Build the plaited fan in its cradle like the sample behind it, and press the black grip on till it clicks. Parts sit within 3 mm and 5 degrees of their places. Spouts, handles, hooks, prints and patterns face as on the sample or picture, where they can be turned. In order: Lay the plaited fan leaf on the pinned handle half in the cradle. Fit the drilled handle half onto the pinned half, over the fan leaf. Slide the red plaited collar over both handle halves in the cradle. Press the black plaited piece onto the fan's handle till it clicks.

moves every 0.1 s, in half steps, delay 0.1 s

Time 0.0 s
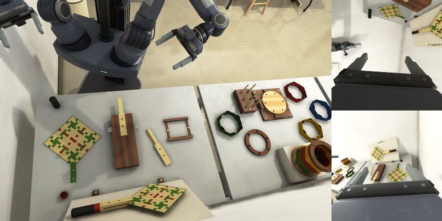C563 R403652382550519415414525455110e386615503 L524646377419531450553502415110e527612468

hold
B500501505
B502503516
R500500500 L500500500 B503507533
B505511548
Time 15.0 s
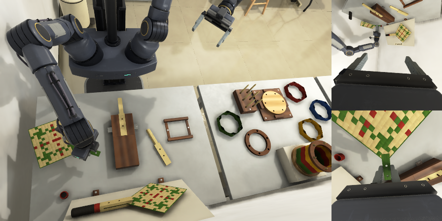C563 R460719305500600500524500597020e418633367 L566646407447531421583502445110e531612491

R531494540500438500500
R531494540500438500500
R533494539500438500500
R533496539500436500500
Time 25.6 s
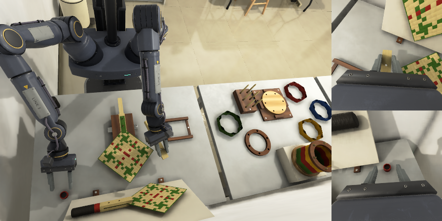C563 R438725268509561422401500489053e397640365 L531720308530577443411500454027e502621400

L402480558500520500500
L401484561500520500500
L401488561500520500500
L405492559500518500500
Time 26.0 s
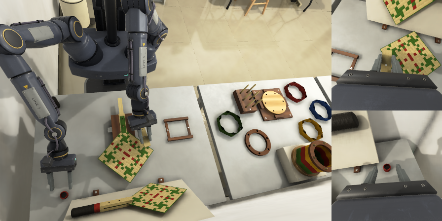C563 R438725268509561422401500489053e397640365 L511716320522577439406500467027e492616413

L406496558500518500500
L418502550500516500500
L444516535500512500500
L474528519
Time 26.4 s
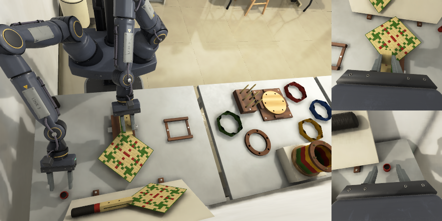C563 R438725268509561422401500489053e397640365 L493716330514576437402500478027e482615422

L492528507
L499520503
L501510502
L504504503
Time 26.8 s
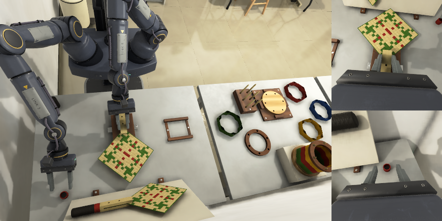C563 R438725268509562422401500489053e397640365 L491721332514576437402500479027e478618421

hold
hold
hold
L501502502498502501500
L501506502
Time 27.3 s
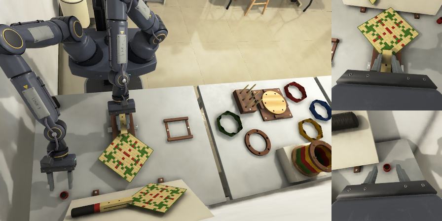C563 R438725268509561422401500489053e397640365 L491722332514577437402500479027e478618421

L501510502
L501512502
L501516502
L503516501
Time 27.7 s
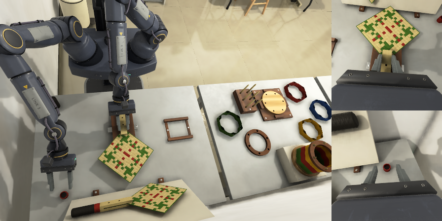C563 R438725268509561422401500489053e397640365 L491724332513576436402500480027e476620420

L503518501
L503520501
hold
hold
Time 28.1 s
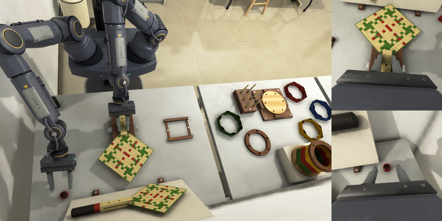C563 R438724268509561422401500489053e397640365 L491725331513576436402500480027e474622419

R502504495 L503508501
R504508486 L502504504503500501517
R507516476 L502502504
R508524468
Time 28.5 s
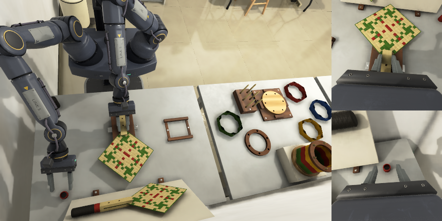C563 R438726267509562422401500489053e398641364 L491725331513576436402500480027e474622420

R505532477 L501500502
R503534489
R502528499
R501518502
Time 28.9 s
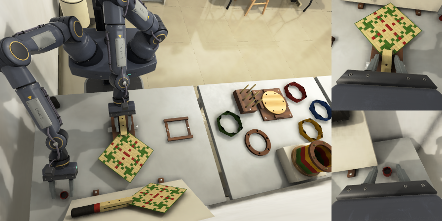C563 R439732262509562422401500489053e400648360 L491726332512576437402500480044e475622419

R501508502
hold
R501498502
R501498502500500500460
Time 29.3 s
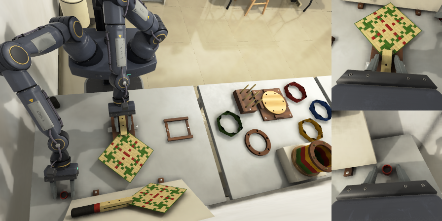C563 R439735262509562422401500489053e400650359 L491726332512576437402500480044e475621419

R501498502500500500460
R501498502500500500460
hold
R501496502500500500460
R501496502500500500465
hold
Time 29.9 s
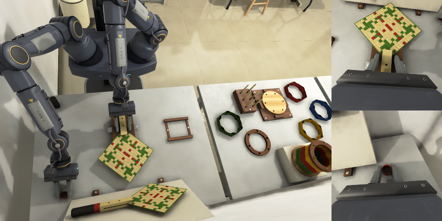C563 R439735262509562422401500489028e400650359 L491726332512576437402500480044e475621419

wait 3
L501496502
L501486502
L501472502
L501452502
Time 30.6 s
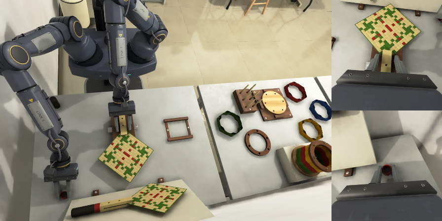C563 R439735262509562422401500489027e400650359 L491723332512576437402500480044e477620420

L501438502
L502444504
L502460504
L501480502
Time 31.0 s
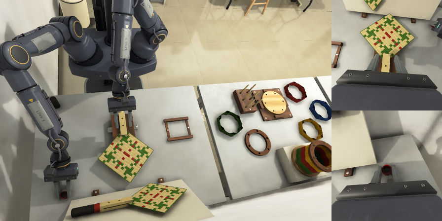C563 R439735262509562422401500489027e400650359 L491713332512576437402500480044e486613425

hold
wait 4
R502498504
hold
hold
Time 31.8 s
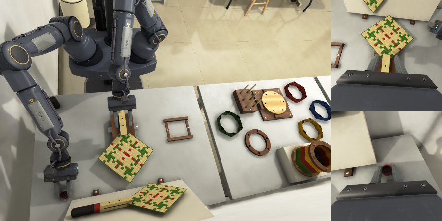C563 R439735262509562422401500489027e400650359 L491712332512576437402500480044e486613425

hold
R502484504 L511492503
R501470506 L521486505
R497450524 L542474509
R496440543 L557462512
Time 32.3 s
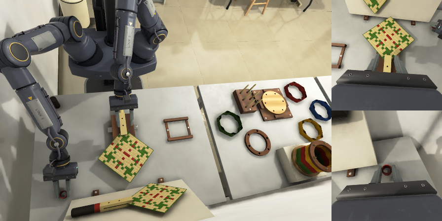C563 R439730263509562422401500489027e400645361 L495710332512576437402500480044e490611426

R500438562501508490500 L574450514
R509448575505518479500 L584444516
R517454589507528467500 L591442516
R523456597509534458500 L590442515
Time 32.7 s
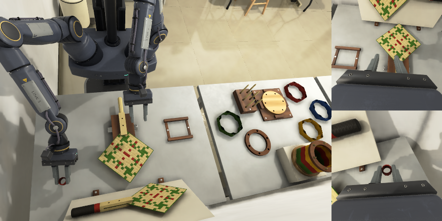C563 R439720275508562422401510497027e396636368 L509701334512576437402500481044e503606430

R525458600509538454500 L587442514
R527458604511540453500e479460553 L586442515
R528458605513540452500e481462554 L578448514
R530460609513542449500 L568454513
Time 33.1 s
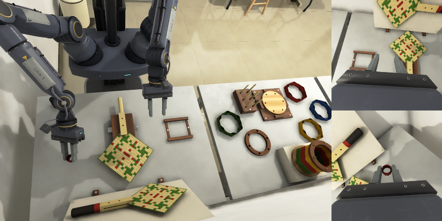C563 R444711296508565424412540525027e392627379 L527689337512576437402500481044e524603439

R532466608512544448500 L546468509
R533472610511548446500 L528480505
R535476609513550445500 L513490502
R537478610515552444500
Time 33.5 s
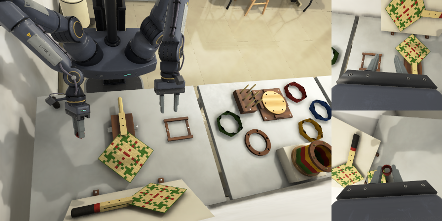C563 R451705318509567427444564552027e390619390 L535683339512576437402500480044e534603445

R538482607515552444500 L501498502
R539490604513554445500
R541502600513554445500
R543514595515556444500
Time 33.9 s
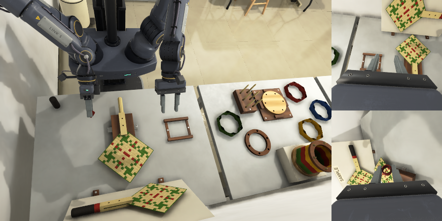C563 R458702339509571430494571570027e392614398 L536683339512576437402500480044e535603446

R541522592515556444500
R542526589516556446500
R542530584514556447500e550516445
R544536581515558448500
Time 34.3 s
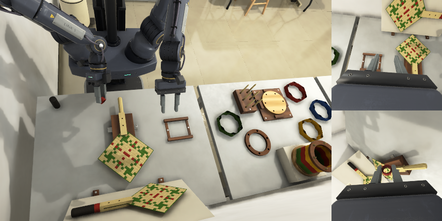C563 R467707360510574434553553567027e401615391 L536683339512576437402500480044e535603446

R544544576515558448500
R544550572514558451500
R540550565513554454500
R537546559513550457500
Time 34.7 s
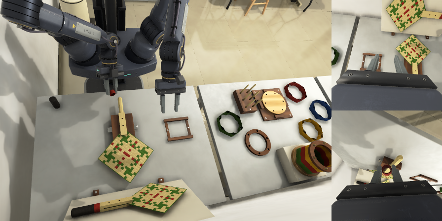C563 R475716373510577437585526545027e415619381 L536683338512576437402500480044e535603446

R529540548512542464500
R525538537509534470500
R517540514504520482500
R510540497502510492500
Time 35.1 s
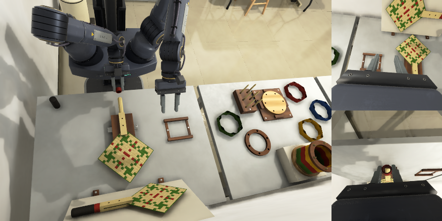C563 R482725381511578439598501520027e436627374 L536683339512576437402500480044e535603446

R503528485
R502512483
R500502488
Re494506494
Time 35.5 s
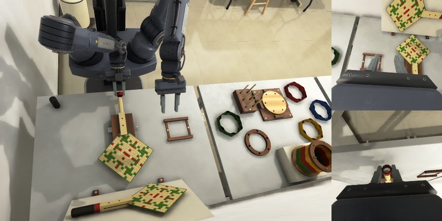C563 R482729378511579439598500518027e437630372 L536683338512576437402500480044e535603446

hold
hold
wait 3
L496498502
hold
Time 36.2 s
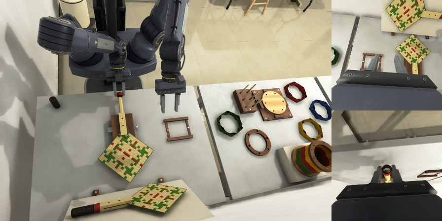C563 R482729378511579439598500519027e437631371 L536683339512576437402500480044e535603446

hold
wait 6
R496500497499500498500
R495500491
R498500483
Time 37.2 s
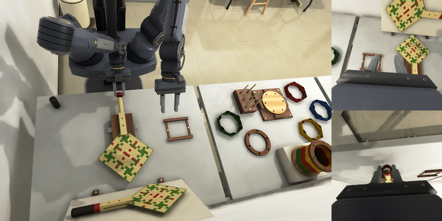C563 R482729377512578439598500519027e436631371 L536683339512576437402500480044e535603446

R502498478
R505498472
R506498465
R509500445
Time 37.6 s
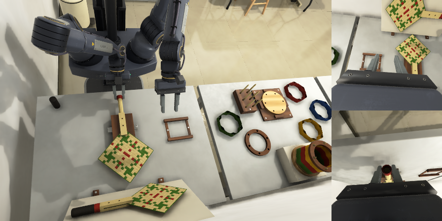C563 R483729373512579439598500519027e433631370 L536683339512576437402500480044e535603446

R512500430
R512500427
R511498432
R509498450
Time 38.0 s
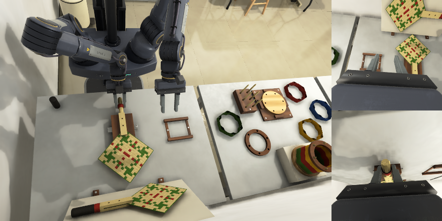C563 R485729360512579440598500519027e427631369 L536683339512576437402500480044e535603446

R504500466
R500500484497500499500
hold
hold
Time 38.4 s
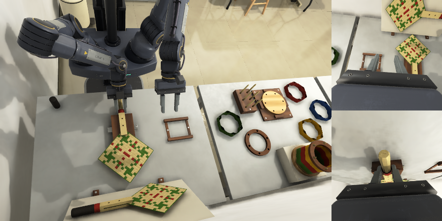C563 R486729355512578439598500519027e424632368 L536683339512576437402500480044e535603446

R499500498500502500518
R499498498
R499486498
R499472498500500500526
R496446497499500503500e471472525
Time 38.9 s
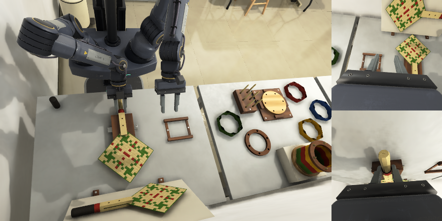C563 R486728355512579440598500519033e423630369 L536683338512576437402500480044e535603446

R488434502501498506500e460462536
R469444506507492521500e458464536
R448470506513484536500e463474529
R429488507518478549500e469486519 L498500501
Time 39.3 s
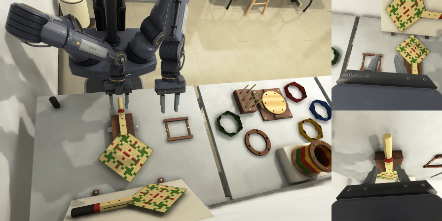C563 R482717355506582443597509523053e415624376 L535683339512576437402500480044e535603446

R417490507522474556500e473492513
R407492510527472563500
R407492510531472561500
R407490510536470558500
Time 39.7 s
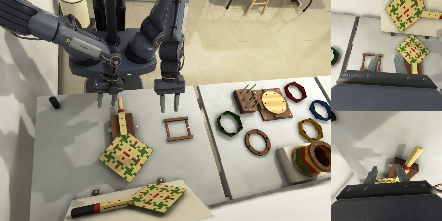C563 R465715356481588456581539544053e409622378 L535683338512576437402500480044e534603445

R406488508540470556500
R406488511545470553500e479512491
R408488511548472551500e480516488
R408486511554472548500e482518487
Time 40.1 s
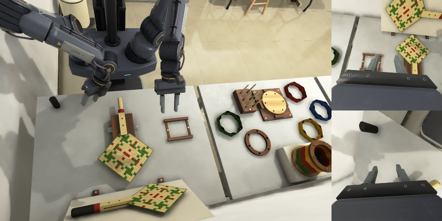C563 R448713357458586472555549568053e406623378 L535683338512576437402500480044e534603446

R410486511554474544500e483516486
R412484510556476540500e481516486
R416486509555478534500e489510492
R428488510550482529500e504498503
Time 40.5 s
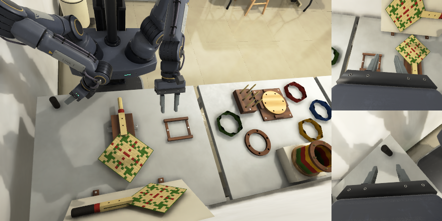C563 R428710359434575496525527593053e401626376 L535683338512576437402500480044e535603446

R441490509542486523500e515490506
R458502507530490518500e515498499
R472514504520494512500e515506490
R486522503510496506500e517508489
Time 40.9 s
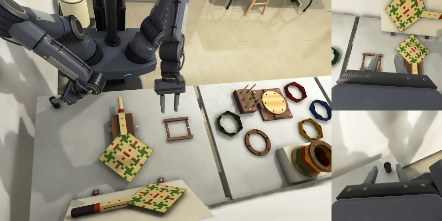C563 R417709361424564508515504599053e403625377 L535683338512576437402500480044e535603446

R496522500e516504491
R499514503e511502494
hold
hold
